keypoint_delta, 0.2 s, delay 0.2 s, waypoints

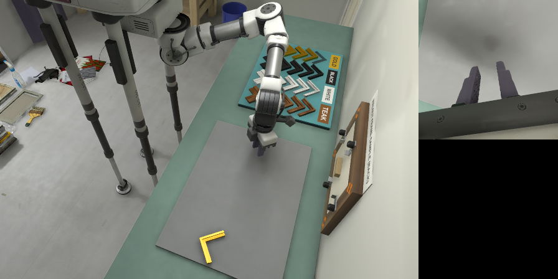R 168 825 608, 0 100 1, 34 1 -94, 27. Base. Camera 896, 0 79 62, 100 0 0

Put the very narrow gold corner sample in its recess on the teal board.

R450500411497500497503500499 B500500500
